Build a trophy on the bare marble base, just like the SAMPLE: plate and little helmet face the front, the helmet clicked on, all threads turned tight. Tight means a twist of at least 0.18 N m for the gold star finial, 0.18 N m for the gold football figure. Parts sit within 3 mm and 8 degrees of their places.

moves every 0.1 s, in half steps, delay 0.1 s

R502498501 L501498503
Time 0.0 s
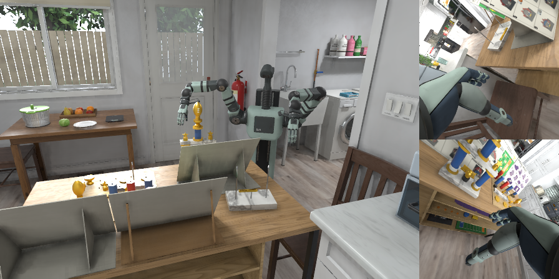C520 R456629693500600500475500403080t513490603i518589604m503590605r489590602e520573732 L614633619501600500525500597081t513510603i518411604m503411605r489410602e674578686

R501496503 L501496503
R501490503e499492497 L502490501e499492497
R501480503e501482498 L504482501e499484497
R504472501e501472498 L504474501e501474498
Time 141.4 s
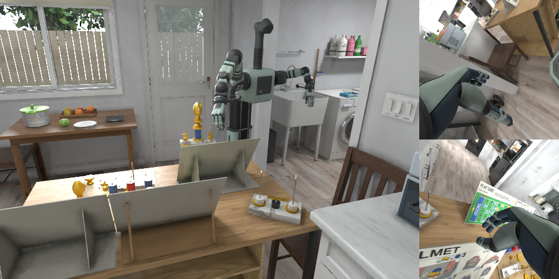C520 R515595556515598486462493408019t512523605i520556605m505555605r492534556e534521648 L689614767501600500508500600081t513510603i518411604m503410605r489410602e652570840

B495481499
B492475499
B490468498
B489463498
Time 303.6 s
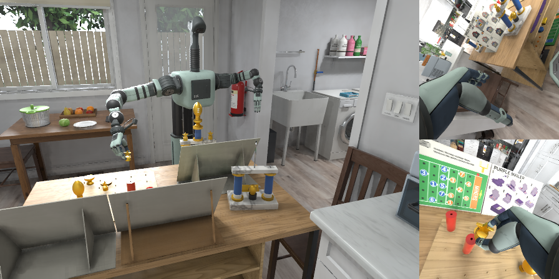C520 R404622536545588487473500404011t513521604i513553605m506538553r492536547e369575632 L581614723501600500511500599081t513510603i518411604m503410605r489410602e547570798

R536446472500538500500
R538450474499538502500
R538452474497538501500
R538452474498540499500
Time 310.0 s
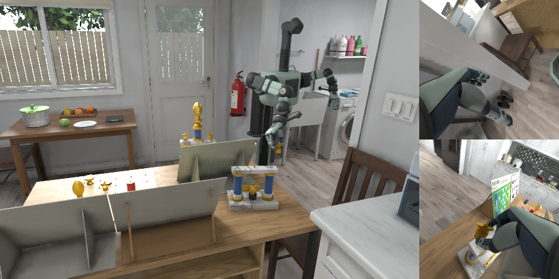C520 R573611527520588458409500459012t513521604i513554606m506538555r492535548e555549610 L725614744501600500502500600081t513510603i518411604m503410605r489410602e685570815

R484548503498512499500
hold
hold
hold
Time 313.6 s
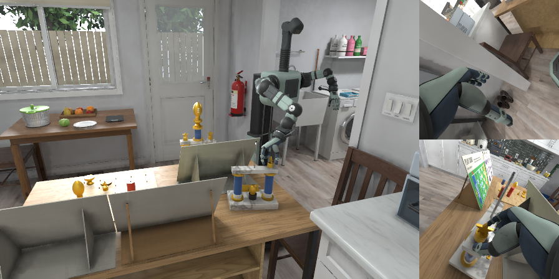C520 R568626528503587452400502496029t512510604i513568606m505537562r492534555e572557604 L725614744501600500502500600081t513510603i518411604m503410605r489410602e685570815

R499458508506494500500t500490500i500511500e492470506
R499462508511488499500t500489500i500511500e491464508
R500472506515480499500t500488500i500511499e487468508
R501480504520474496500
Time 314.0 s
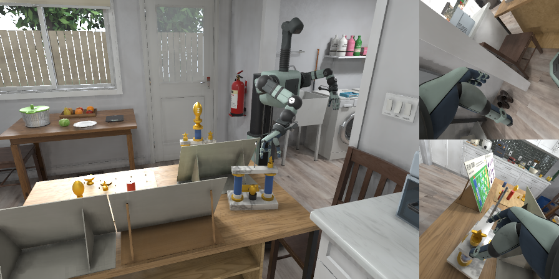C520 R568618529507590457401502490047t512498605i513581606m505536562r492534556e570551606 L725614744501600500502500600081t513510603i518411604m503410605r489410602e685570815

R501486503522472497500
R502486501522472497500
R501488503522474497500
R503488505522474497500
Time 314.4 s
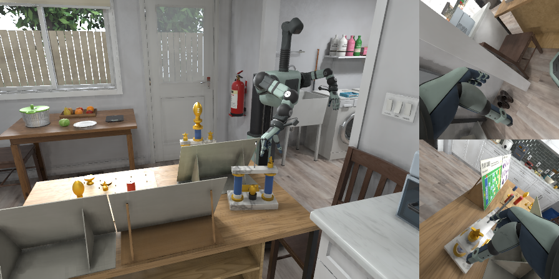C520 R569615530516595473405508471057t512492604i513587605m505536562r492534556e566548607 L725614744501600500502500600081t513510603i518411604m503410605r489410602e685570815

R503488503522472497500
R503488503522472497500
R503490503522472497500e527490496
R505490506524472497500e533494496
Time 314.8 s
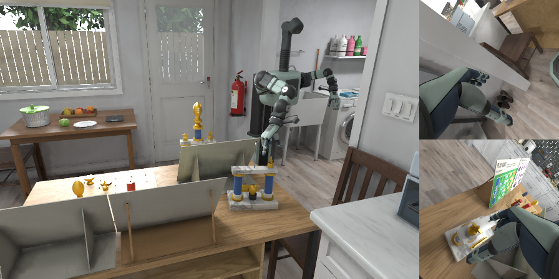C520 R570613531522597492413516454057t512492604i513587605m505536562r492534556e567546607 L725614744501600500502500600081t513510603i518411604m503410605r489410602e685570815

R505488504521472498500
R505492506521474498500
R505494506522474497500
R505496506520478498500
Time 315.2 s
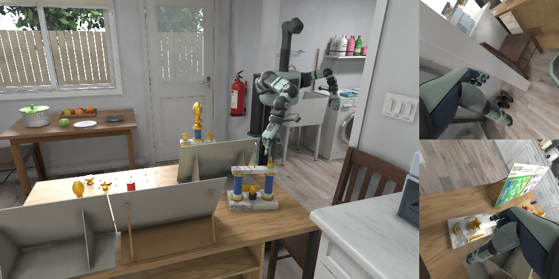C520 R571612532523596513424526441057t512492604i513587605m505536562r492534556e574546606 L725614744501600500502500600081t513510603i518411604m503410605r489410602e685570815

R505496504511486499500
hold
hold
hold
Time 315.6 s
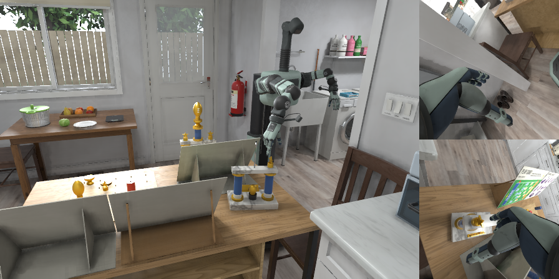C520 R572611533522595521429531436057t512492604i513587605m505536562r492534556e581550605 L726614744501600500502500600081t513510603i518411604m503410605r489410602e685570815

R497500503
hold
R502514501
R504530501499500497500
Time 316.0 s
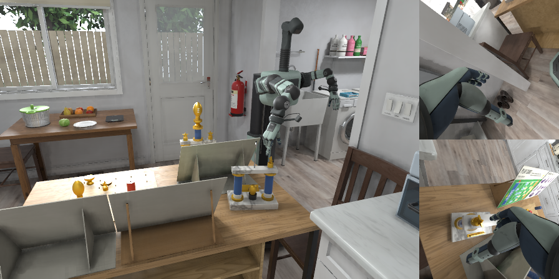C520 R572612533522595521429531436057t512492604i513587605m505536562r492534556e581550605 L725614744501600500502500600081t513510603i518411604m503410605r489410602e685570815

R501538503
R499534504
R496524511
R500510521
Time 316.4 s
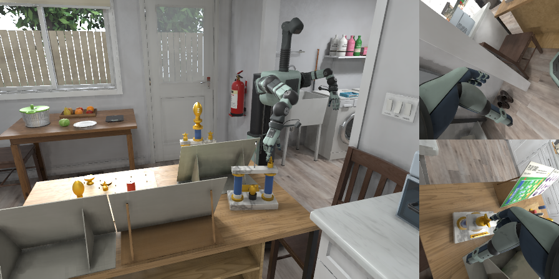C520 R573619533523595521430531436057t512492604i513587605m505536562r492534556e579552604 L725614744501600500502500600081t513510603i518411604m503410605r489410602e685570815

R507500523
R514496521
R518498516
R522498509
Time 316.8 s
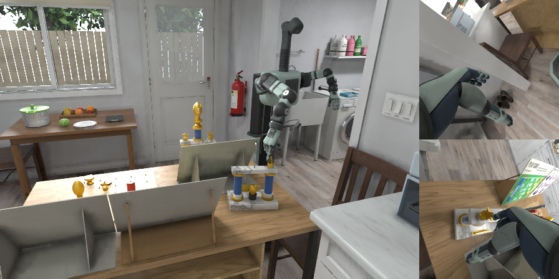C520 R574620537523595521429531436058t512492604i513589604m505536562r492534556e573549606 L725614744501600500502500600081t513510603i518411604m503410605r489410602e685570815

R525498502i500497501
R527498494i501496501
R521500486i502495502
R517500478500498500500
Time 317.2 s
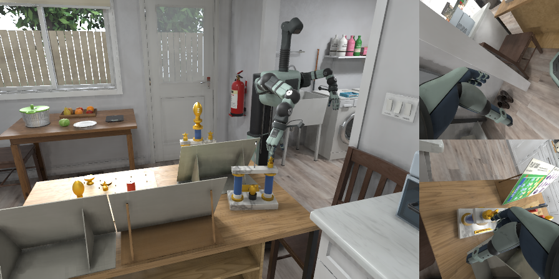C520 R578620536523595521429531437057t512492604i510587604m505536562r492534556e575549606 L725614744501600500502500600081t513510603i518411604m503410605r489410602e685570815

R506500475i504499501
R498500474e552550494
R486498477i502503499e537546495
R480498485i502504499e517532499
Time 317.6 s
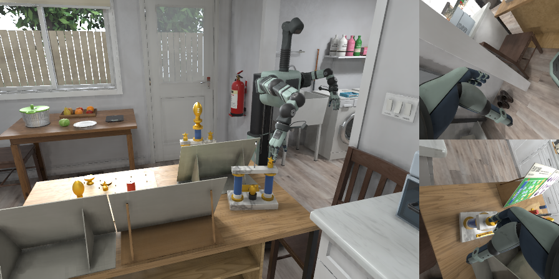C520 R580620532523595521429531437054t512492604i513582606m505536562r492534556e585556604 L726614744500600500502500600081t513510603i518411604m503410605r489410602e685570815

R472498495i501506498
R472498504i500509497
R471500512i499510497
R477500518i499510496
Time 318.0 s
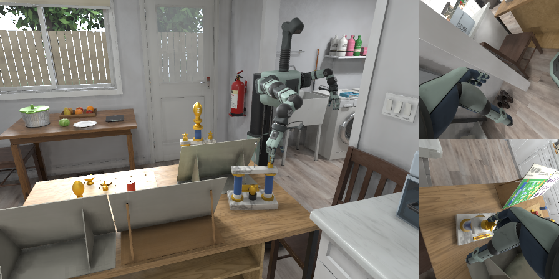C520 R575620530523595521430531436054t512492604i515581607m505536562r492534556e586559604 L726614744501600500502500600081t513510603i518411604m503410605r489410602e685570815

R481500526i499510496
R491498529i498506497
R504498528
R513498525
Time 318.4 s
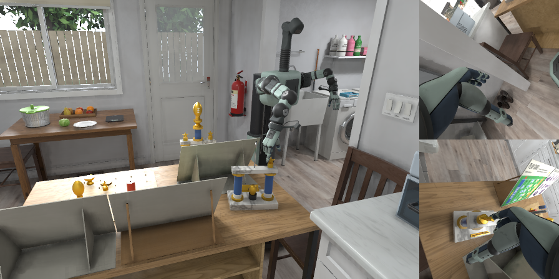C520 R572620534523595521430531436058t512492604i515589604m505536562r492534556e576553604 L725614744501600500502500600081t513510603i518411604m503410605r489410602e685570815

R521498519i497501499
R525498512i496500500
R526498504i497498500
R527498496i499497501e530500497
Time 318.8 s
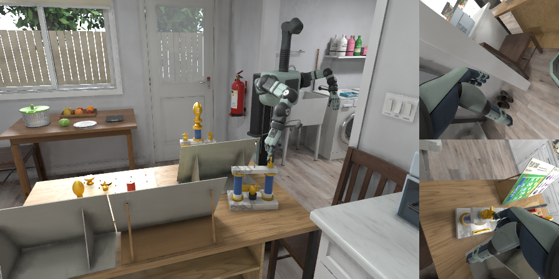C520 R576620537523595521429531437059t512492604i511592602m505536562r492534556e572551605 L725614744501600500502500600081t513510603i518411604m503410605r489410602e685570815

R523500486i501495502e544508495
R519498479i503494503e554518494
R511500472i504495503e556532495
R505500470i505496502e552542495
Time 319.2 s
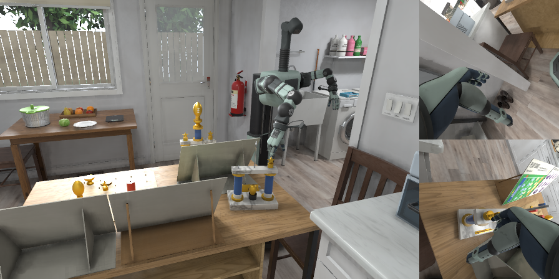C520 R578620535523595521428531438056t512492604i509586604m505536562r492534556e580552604 L725614744501600500502500600081t513510603i518411604m503410605r489410602e685570815

R494500473i505500501
R481498479i504505499
R473498493i502505499
R469498505i501506498
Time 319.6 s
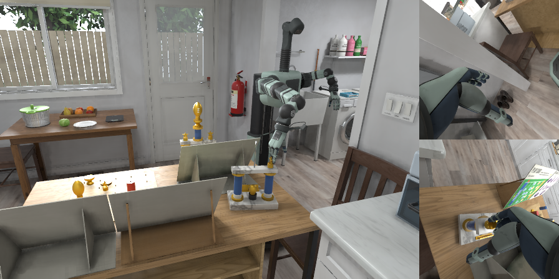C520 R578620530523595521429531436054t512492604i514581606m505536562r492534556e588560604 L726614744500600501502499600081t513510603i518411604m503410605r489410602e685570815

R470500514i500507498
R477500518i499507497
R486500525i499508497
R495498528
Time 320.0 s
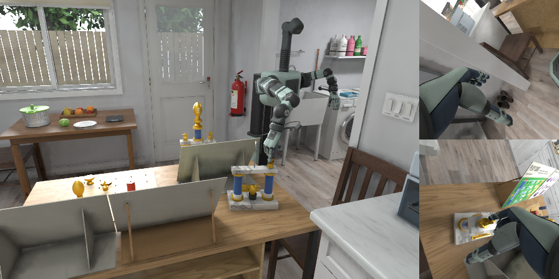C520 R573620532523595521430531436056t512492604i516586605m505536562r492534556e582557604 L726614744501600500502500600081t513510603i518411604m503410605r489410602e685570815

R504498528i498505498
R512498527i497503499
R521498521
R525498512i496498500
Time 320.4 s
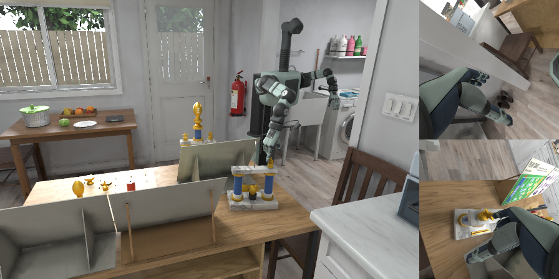C520 R574620536523595521429531436059t512492604i515592603m505536562r492534556e572551605 L725614744501600500502500600081t513510603i518411604m503410605r489410602e685570815

R527498502i496495501
R527498494i498493502
R523500486i500493503
R521498479i503493503e554516494
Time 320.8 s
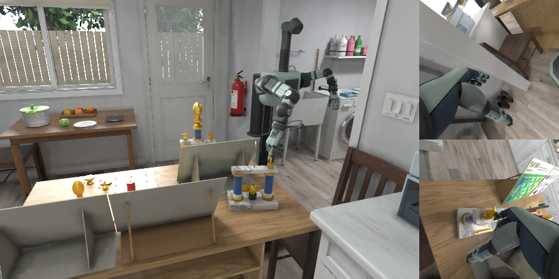C520 R577620537523595521428531437058t512492604i508590602m505536562r492534556e575551605 L725614744501600500503500600081t513510603i518411604m503410605r489410602e685570815

R513500473i504494503e554526494
R507500471e554542496
R496502473i505500501e537540497
R484500478i504505499e515526499
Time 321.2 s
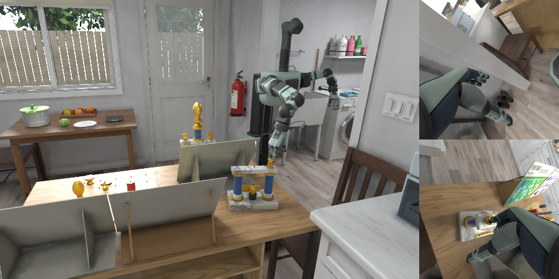C520 R579620532523595521429531437053t512492604i511580606m505536562r492534556e585557604 L726614744500600500502500600081t513510603i518411604m503410605r489410602e685570815

R473498492i503506499e498512499
R470498503i501507498
R471498512i500509497
R477500518i500509497
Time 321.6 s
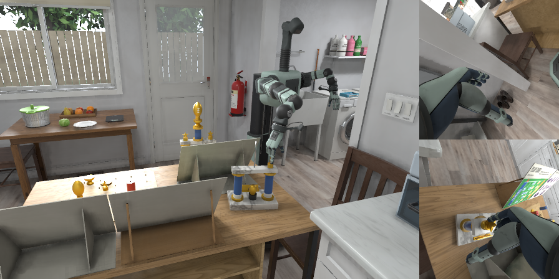C520 R575621530523595521430531436054t512492604i516581607m505536562r492534556e586560604 L725614744501600500502500600081t513510603i518411604m503410605r489410602e684570815

R486500525i499510497e454464506
R495500530i497509497
R504498528
R511496525i496502499
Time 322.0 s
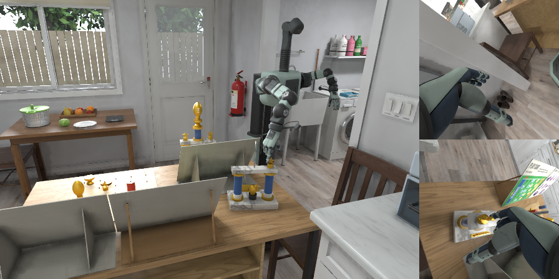C520 R573621534523595521430531436059t512492604i516591603m505536562r492534556e576553604 L725614744501600500502500600081t513510603i518411604m503410605r489410602e685570815

R519498519i497498500
R525498512i497496501
R527498502i498494502
R527496494i499493503
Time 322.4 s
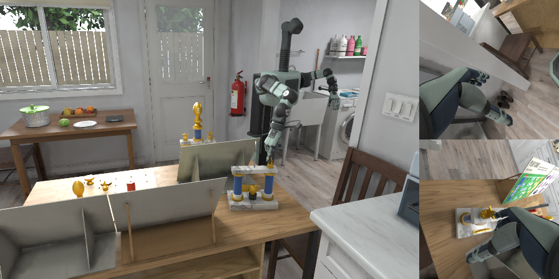C520 R576621537523595521429531437060t512492604i511593602m505536562r492534556e572551605 L725614744501600500502500600081t513510603i518411604m503410605r489410602e685570815

R523498486i502492503
R519498479i504492503e554520494
R510500474i504493502e556532495
R503500470i505498501e554542496
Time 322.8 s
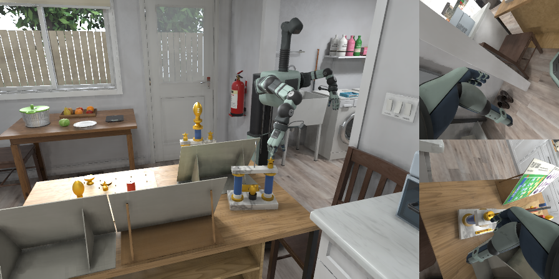C520 R579620535523595521428531438054t512492604i509582605m505536562r492534556e580553604 L725614744501600500502500600081t513510603i518411604m503410605r489410602e685570815

R492500472i505503500e537540497
R481498481i504504499e513524498
R473498493i502503499e497512501
R470498503
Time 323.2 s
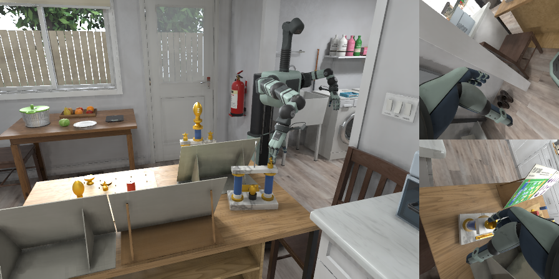C520 R578621530523595521429531436053t512492604i515580606m505536562r492534556e588560604 L726614744500600501502499600081t513510603i518411604m503410605r489410602e685570815

R471500512i500502500
R477500518i500501500e464474501
R484502524i498499500e450464505
R493500529i496498500
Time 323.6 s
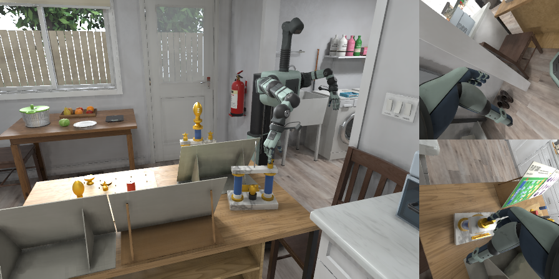C520 R573621532523595521430531436054t512492604i517581606m505536562r492534556e583558604 L726614744500600500502500600081t513510603i518411604m503410605r489410602e684570815

R503498530i495496501
R512496527i495494501
R513496519i497491502
R512498510i498489502
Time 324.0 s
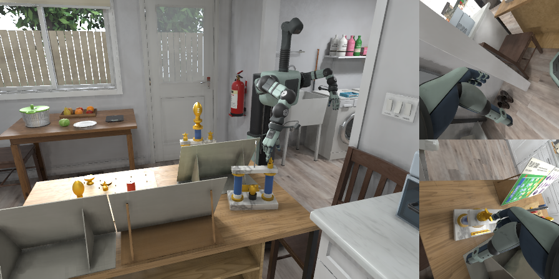C520 R573621536523595521429531436056t512492604i513584605m505536562r492534556e572552605 L725614744501600500502500600081t513510603i518411604m503410605r489410602e685570815

hold
R507498504i500490502
Ri501491501
Ri501491501
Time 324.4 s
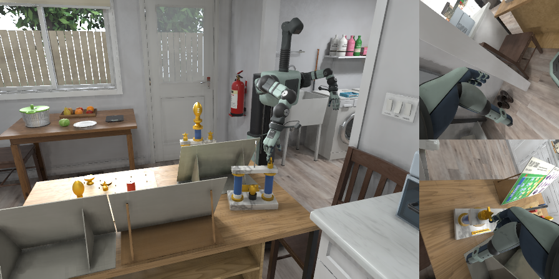C520 R574621536523595521429531437054t512492604i511581606m505536562r492534556e572551605 L725614743501600501502499600081t513510603i518411604m503410605r489410602e685570815

hold
Ri502493501
hold
hold
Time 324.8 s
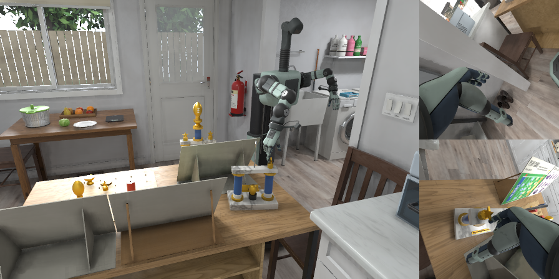C520 R573621537523595521429531437053t512492604i512578606m505536562r492534556e572551605 L725614744501600501502499600081t513510603i518411604m503410605r489410602e685570815

Ri502493501
hold
hold
hold
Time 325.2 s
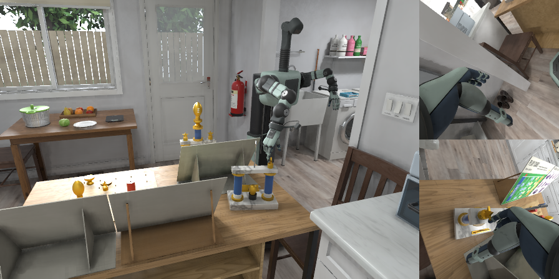C520 R573621537523595521429531437053t512492604i512578606m505536562r492534556e572551605 L725614744501600500502499600081t513510603i518411604m503410605r489410602e685570815

Ri502494501
hold
hold
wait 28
R501486498
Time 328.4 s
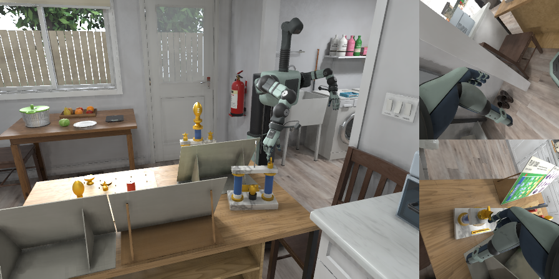C520 R573621537523595521429531437053t512492604i513578606m505536562r492534556e572551605 L725614744501600500502499600081t513510603i518411604m503410605r489410602e685570815

R497472495t500504501i501496502e512486502
R508452502497502501500t500507501i500502500e508462509
R522438517495508503500t500510501i499505499e497442516
R539456542492520504500t500511500i499507498e483438522
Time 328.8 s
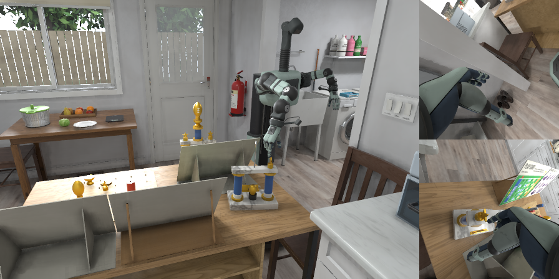C520 R574614536523595520428530437047t512496605i513577607m505536562r492534556e574548606 L725614744501600501502499600081t513510603i518411604m503410605r489410602e685570815

R556482562490528505500t500510500e485442522
R562500570487532507500t500509499e502450520
R564504571487532508500t500499500i500497501e526454517
R564506571489534507500t500502500i500490501m500500499r500500498e546458514
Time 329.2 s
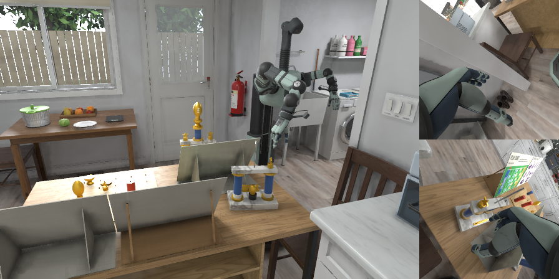C520 R585611548521597508416522451039t513508605i512584605m505536562r492534556e571536610 L725614744501600500502500600081t513510603i518411604m503410605r489410602e685570815

R566506571489534507500t500499500i500496500m500500501r500500499e562460516
R564508569487534507500t500502499i500496499r500500501e574464517
R564508569487534507500t500501500i500497499m500500501r500500501e583468522
R562508568489534507500t500502500i500492500e592474527
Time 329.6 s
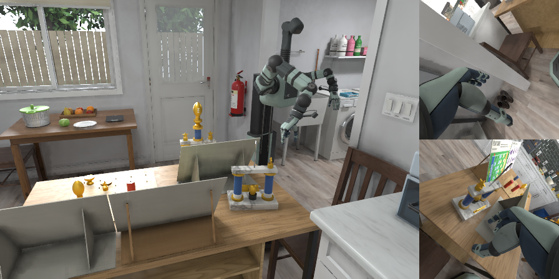C520 R599613562516599495405514472035t513508604i512577605m505536563r492534555e583527614 L726614744501600500502499600081t513510603i518411604m503410605r489410602e685570815

R562510568489534507500t500503500i500495500e592484527
R562510568487534507500i500495500e590494528
R560510563489530507500t501500500i500499500e576504524
R537506541494520505500t500505500i500494500m500500499r500500499e548508513
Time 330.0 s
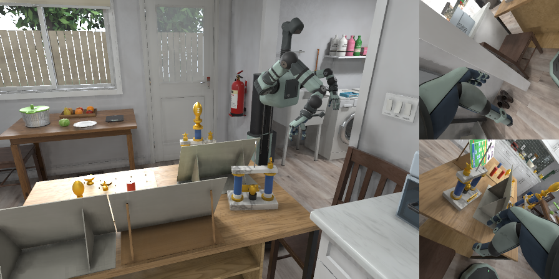C520 R613615576508598484400507494029t512511604i513570605m505536563r492534556e601523619 L726614744501600500502500600081t513510603i518411604m503410605r489410602e685570815

Rt500501500i500498500r500499500e518504504
Rt500503500i500496500r500500499
Rt500499500i500501500r500500501
hold
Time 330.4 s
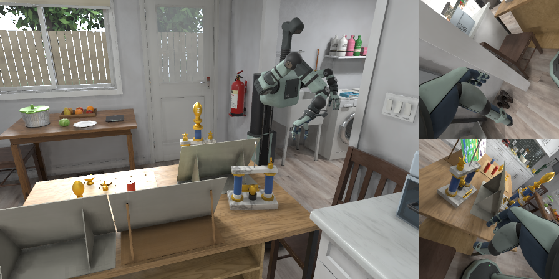C520 R616616579506598482400506500026t513513604i513566605m505536562r492533555e607524621 L726614744500600500502500600081t513510603i518411604m503410605r489410602e685570815

Ri500501500
R499500502t500499500e508496507
Re519488519
Re527484527
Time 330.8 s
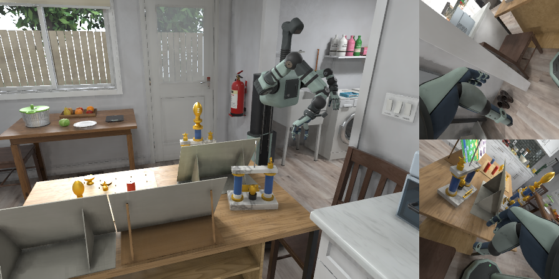C520 R616616579506598482400506500027t513512605i513567605m505536562r492534556e608524622 L726614744500600500502500600081t513510603i518411604m503410605r489410602e685570815

Re530484531
Re530486531
hold
hold
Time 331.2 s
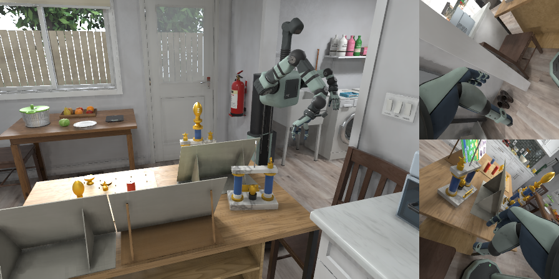C520 R616616579506598482400506500027t513512604i513567605m505536562r492534556e614520627 L726614744500600500502500600081t513510603i518411604m503410605r489410602e685570815

hold
hold
B495497499
B484491496
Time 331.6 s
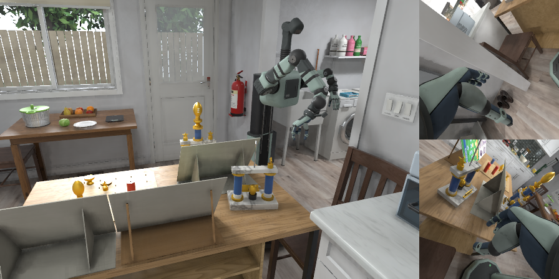C520 R616616579506598482400506500027t513512604i513567605m505536562r492534556e614520628 L726614744500600500502500600081t513510603i518411604m503410605r489410602e685570815

R493498502 B471485493
R486496504499500497500 B460479491
R484496505 B452474489
B446471487
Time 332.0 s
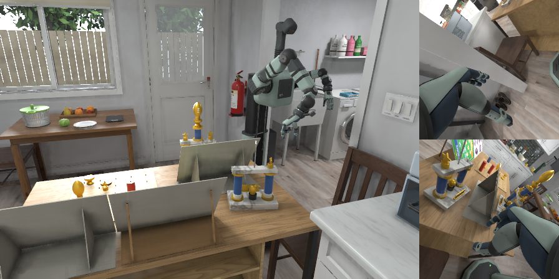C520 R600616585505598482400506502027t513512604i513567605m505536562r492534556e601519633 L713614747500600500504500600081t513510603i518411604m503410605r489410602e674570819

B443470486
B445471487
B449473488
B456477490
